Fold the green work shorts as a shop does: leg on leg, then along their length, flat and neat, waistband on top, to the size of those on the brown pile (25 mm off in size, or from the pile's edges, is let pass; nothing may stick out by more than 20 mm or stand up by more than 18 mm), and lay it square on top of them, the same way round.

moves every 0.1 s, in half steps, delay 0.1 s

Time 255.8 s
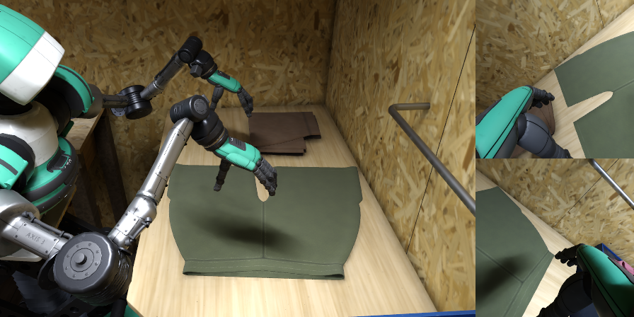C534 R498638423500600500600500505096t515488623i521606624m504606625r487607622l472604602e440623350 L488640516500600500400500496096t515512623i521394624m504394625r487393622l472396602e408645550

hold
L493498508500496500500
L484496521500490500500
L475496536500482500500
L469496546500478500500e464490526
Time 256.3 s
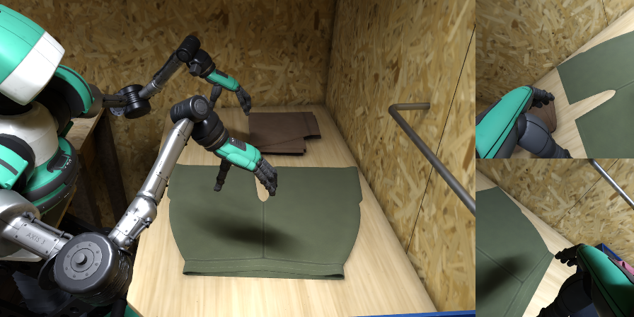C534 R498638423500600500600500505096t515488623i521606624m504606625r487607622l472604602e440623350 L486640519500600500400500491096t515512623i521394624m504394625r487393622l472396602e406645551

L465494552500474500500e449474538
L461494558500472500500e446468539
L457492563500470500500e439462538
L455496564501470502500e432456539
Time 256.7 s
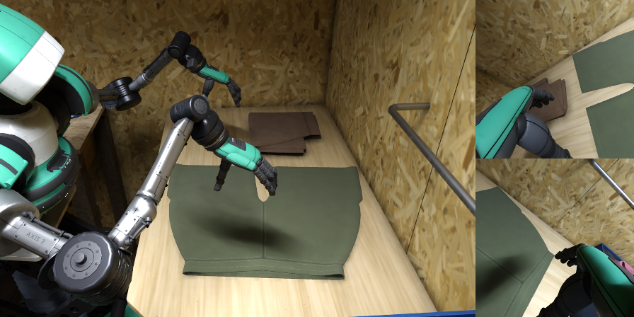C534 R498638423500600500600500505096t515488623i521606624m504606625r487607622l472604602e440623350 L479639530500600499404500473096t515512623i521394624m504394625r487393622l472396602e397641558

L457492563502468499500
L459494562500468500500
L460492559501472502500
L462494556501474502500
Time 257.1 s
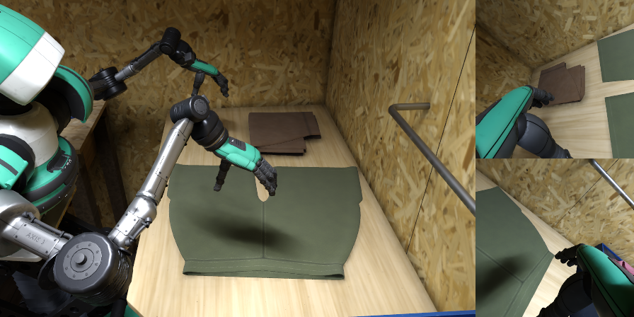C534 R498638423500600500600500505096t515488623i521606624m504606625r487607622l472604602e440624350 L471638542501600500411500454096t515512623i521394624m504394625r487393622l472396602e384634564

L467496547501476502500e476508501
L473496540500480500500e477500502
L482496527500488500500e481496502
L491500513501494502500
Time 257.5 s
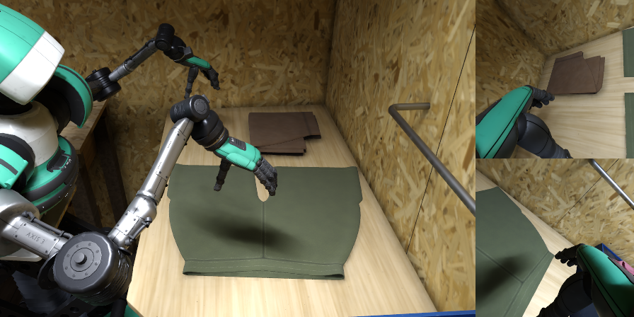C534 R498638423500600500600500505096t515488623i521606624m504606625r487607622l472604602e440623350 L464637553501600499421500439096t515512623i521394624m504394625r487393622l472396602e378635565

hold
L500500500
hold
hold
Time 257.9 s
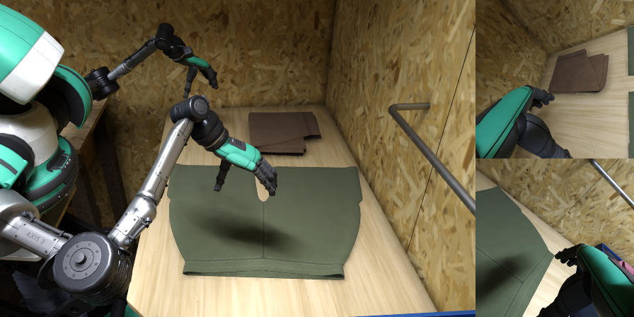C534 R498638423500600500600500505096t515488623i521606624m504606625r487607622l472604602e440623350 L463637554500600500422500437096t515512623i521394624m504394625r487393622l472396602e377634565

R505498496t500501500r500499500l500499500 L516500488500506500500t500499500i500501500r500501500l500501500
R511498490500502500500t500506502i500497501m500498500r500497500l500498501 L533498477500510500500t500493502i500503501m500502500r500503500l500502501
R518498487t500501501i500498501r500498500l500499501 L543498470502512499500t500499500i500501500r500502500l500501501
R520498486500502500500t500503501i500499500m500499500l500501500 L546500471499512498500t500498501i500503501m500501500l500499500e524462504
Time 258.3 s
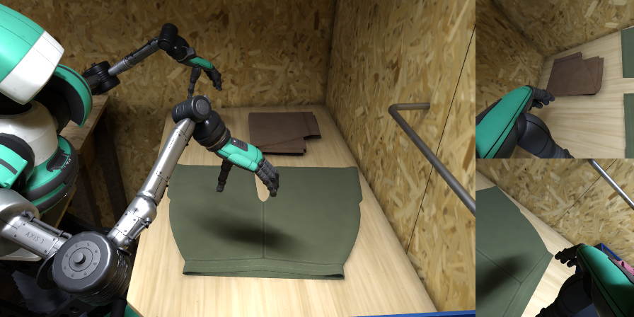C534 R500638422500600500600500504096t515491624i521604625m504605625r488604622l472603603e440623350 L468637551499600500419500441096t515508624i521396625m504395625r487395622l472397603e378629566

R519498484i500499500r500497500l500498501 L551500469499514498500t500498500r500503500l500502501e555516489
R523498482500502500500t500509502i500497501m500498500r500495500l500496502 L561500462499516498500i500503500m500501500r500501500l500501500e582548476
R527498483t500502500i500501500m500497500r500498500l500499501 L571498455500520500500t500497500i500504500m500505500r500505500l500502501e589544468
R530500479500504500500t500502499i500500499m500495500r500497500l500499500 L574500451500522500500t500497500i500503500r500505500l500501501
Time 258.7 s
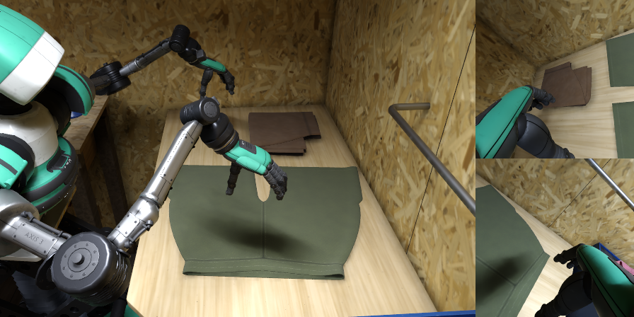C534 R504638419500600500600500503090t515497625i521599626m504604625r488600622l472600604e440623349 L479637544500600500413500450093t515506624i521400625m504396625r488397622l472398603e388629564

R530496479t500501499i500500499m500495500r500496500l500499501 L577498448499522498500t500496500i500504500m500505500r500505500l500505503
R531498476500504500500t500503499i500499499m500495500r500495500l500496502 L579500447499522498500t500496500i500504500m500505500r500504500l500506503
R531498476t500504500i500496498m500495500r500495500l500496502 L582500445499522498500t500496500i500504500m500505500r500505500l500503502
R533498475500504500500t500504500m500495500r500495500l500497501 L585500446501522497500t500496500i500504500m500505500r500505500l501503501
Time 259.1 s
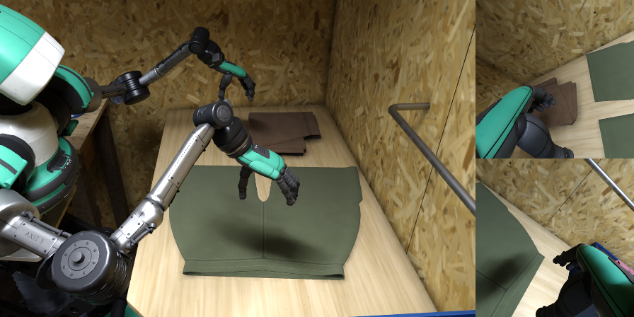C534 R511638414499600500600501500082t515499624i521595627m504597625r488596622l472597606e440622350 L495637533499600500406499465082t515501624i521406625m504403625r488404622l472404606e406634556

R533498475t500504500i500509497m500495500r500495500l500496502 L583500447501524497500t500496500i500504500m500505500r500505500l501504502
R532498478499504498500t500504500i500512499m500495500r500496500l500496501 L581500448499524498500t500498500i500501500m500501500r500504500l500504502
R530498479499504498500t500504500m500495500r500496500l500497501 L580500449499522498500t500488500i500506500m500503500r500504500l500503501
R530498479t500505500i500494501m500499500r500499500l501500500 L578500449499520498500t500497500i500503500m500503500
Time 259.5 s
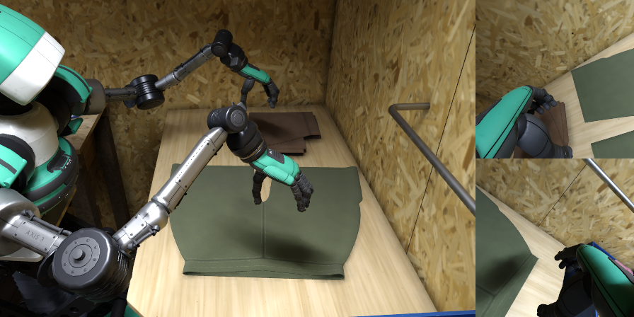C534 R517637410500600500600500498078t515504624i521604625m504591625r488590622l472591608e440621350 L512637521499600500402499481073t515497624i521409625m504408625r488410622l473409609e420634545

R527498478502502499500t500515500i500486502m500498500l500501500 L573500454501520497500t500497500i500505500m500505500r500504500l500502500
R525498479502504499500t500503500i500498500m500497500r500497500l500495501 L570500455501520497500t500499500i500503500m500505500r500504500l499502500
R524496482t499500500i500499499m500495500r500495500l500494501 L563500461499518498500i500504500m500505500l499501499
R522498485t500498500i500494499m500495500r500495500l500495500 L558502463499516498500t500494500m500501500r500503500l499500499
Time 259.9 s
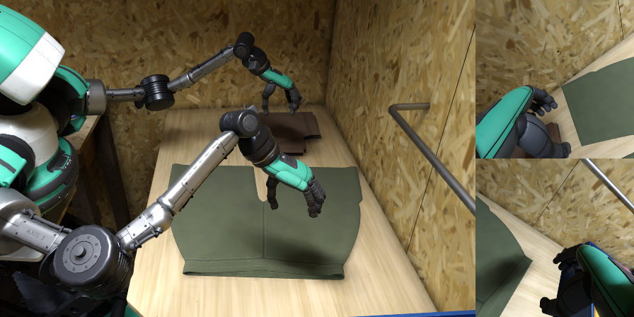C534 R523637405500600500600500496064t515512624i521596626m504587625r488587622l473588609e441620351 L527637511499600501400499496062t515491624i521415625m504414625r488415622l473416611e431629533

R518498487500502500500i500490499m500495500r500496500 L551502469499514498500t500484499i500508500m500504500l499499498
R516500488t500501500i500489500m500497500l500499500 L544502472499512498500t500499500i500502500l499495498
R512498492t500509500i500498501m500497500 L527500483l499497498
Rt500499500i500499500m500499500 L511500495499502498500l500500499
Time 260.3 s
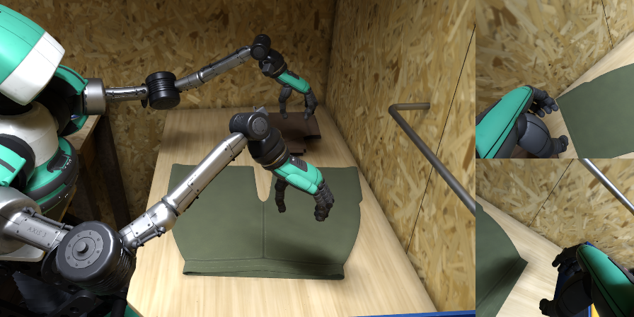C534 R527637403500600500600500495056t515512624i521584625m504582625r488582622l473585609e441619352 L537637504499600500400499505049t515483624i521420625m504418625r488417622l472415609e438623523

Rt500498500i500498500m500501500
Rm500501500 Li500499500
Ri500498500
hold
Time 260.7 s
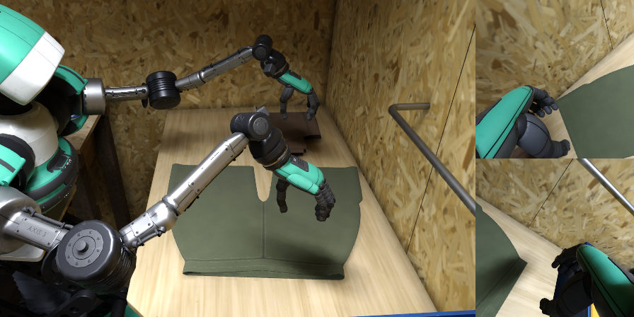C534 R528637403500600500600500495055t515512624i521583626m504582625r488582622l473584609e442619352 L538637504500600500400500506054t515488624i521419625m504418625r488417622l472416609e438623522

R499502498 L502504499
R500512500e501506497 L502514499e504516498
R503528501e505516493 L502530499e507538497
R503546501e508530489 L501546502499500503500e511560499
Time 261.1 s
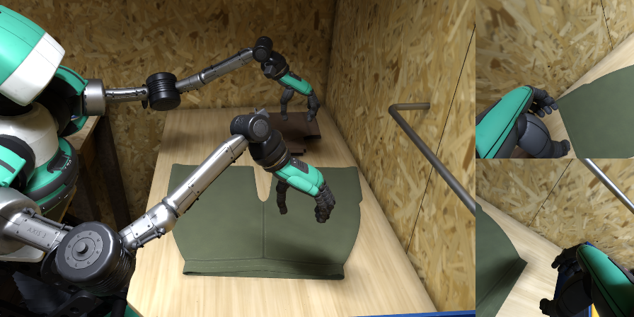C534 R527639402500600500600500495055t515512624i521582626m504582625r488582622l473584609e441620352 L538639504500600500400500506055t515488624i521418625m504418625r488417622l472416609e439624522

R503556501499500503500e509540487 L503556501e513572500
R502560499e509546487 L503562501e513578500
R502550499e510546489 L502552499e512570501
R498542501e510544489 L500542500e512562503
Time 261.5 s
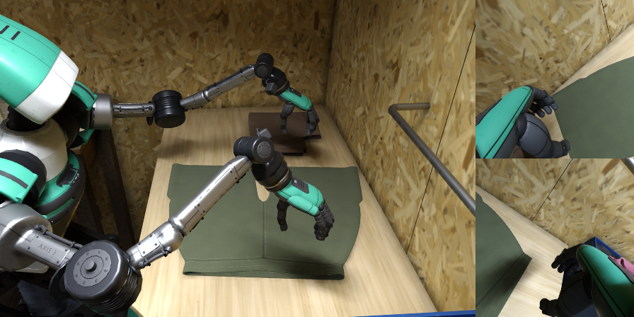C534 R528651402498600500600501495055t515512624i521582626m504582625r488582622l473584609e443627349 L539651504499600500400499506055t515488624i521418625m504418625r488417622l472416609e441638521

R498540501e511544490 L497538499e513560505
R500540500e511546490 L498540501e513562505
R500540500e512546492 L500540500e514560502
R500536500e511544490 L500538500e514558502
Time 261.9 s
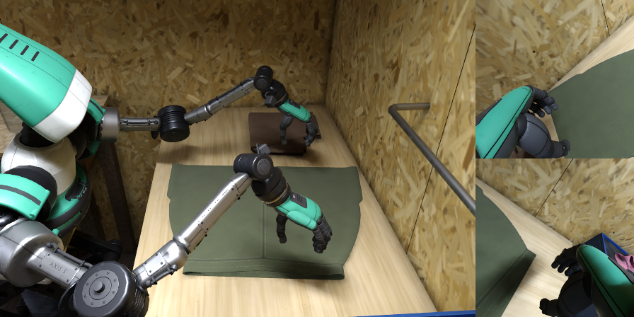C534 R528659403499600500600501495055t515512624i521582626m504582625r488582622l473584609e445637347 L539659504499600500400499506055t515488624i521418625m504418625r488417622l472416609e443651522

R497534499e511544490 L499536498e514558502
R497534499e513544489 L498534501e516560501
R498534501e513546489 L498532501e518560500
R498526501499502498500e514544491 L497524499e521556501
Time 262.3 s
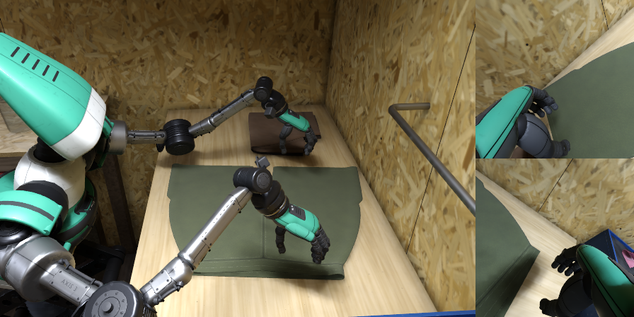C534 R528668402499600500600501495055t515512624i521582626m504582625r488582622l473584609e448646345 L539668504499600500400499506055t515488624i521418625m504418625r488417622l472416609e446664523

R496510500e511530495 L496508500502500499500e517540498
R496494500e505510496 L496496500501500497500e509518496
hold
hold
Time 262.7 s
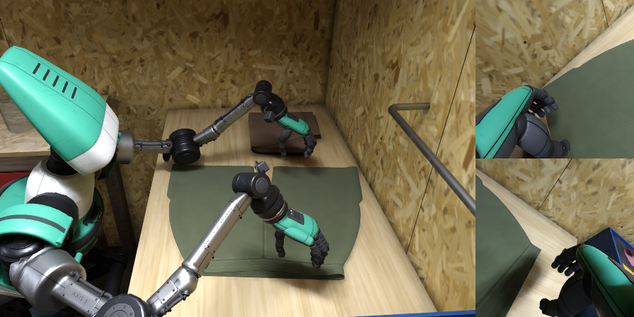C534 R528669402500600500600500494055t515512624i521582626m504582625r488582622l473584609e450652344 L538669504500600500400500505055t515488624i521418625m504418625r488417622l472416609e449672523

hold
L502506499
L502502499e498494510
Le493482528
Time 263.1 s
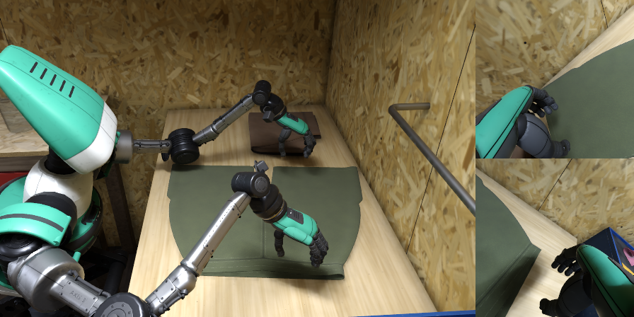C534 R527669402500600500600500494055t515512624i521582626m504582625r488582622l473584609e450652344 L538669504500600500400500506055t515488624i521418625m504418625r488417622l472416609e449672522

Le488470544
Le485464547
Le485462543
Le485460538
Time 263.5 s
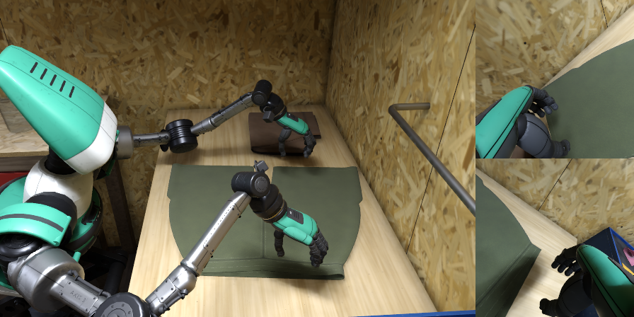C534 R527669402500600500600500494055t515512624i521582626m504582625r488582622l473584609e450652344 L538669504500600500400500506055t515488624i521418625m504418625r488417622l472416609e447667530

Le484454536
Le484454532
Le484454527
Le486456522
